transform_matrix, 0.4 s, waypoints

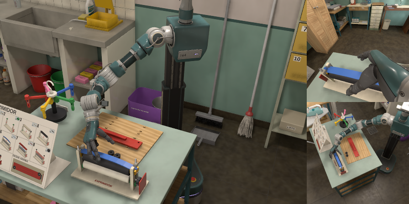R 590 -517 178, 36 49 -79, 76 -65 -6, 96, tips 15 -12 123, 24 105 124, 6 106 126, -10 40 66, -21 39 59. Base. Camera 1717 -585 1171, -81 20 -55, 23 97 2
matrix: 0.542 0.759 0.361 0.590 0.580 -0.649 0.493 -0.517 0.608 -0.058 -0.792 0.178; gripper: 0.096; thumb: 0.015 -0.012 0.123; index: 0.024 0.105 0.124; middle: 0.006 0.106 0.126; ring: -0.010 0.040 0.066; little: -0.021 0.039 0.059
base: 0.000 0.000 0.000

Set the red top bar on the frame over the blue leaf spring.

matrix: 0.552 0.764 0.334 0.562 0.624 -0.644 0.443 -0.514 0.553 -0.036 -0.832 0.192; gripper: 0.064; thumb: 0.015 0.011 0.124; index: 0.024 0.084 0.126; middle: 0.006 0.088 0.125
